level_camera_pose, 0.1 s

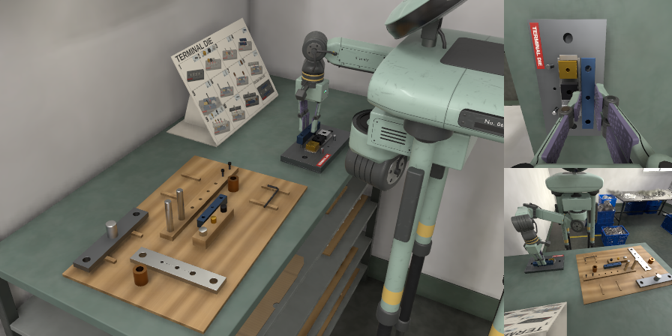R 178 780 1452, 0 100 -1, -85 0 52, 20. Base. Camera 1707, 0 54 84, 100 -1 0
R544695613500600499415500552020 B500500500

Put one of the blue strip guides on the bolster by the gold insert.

R544697613500600499415500552009
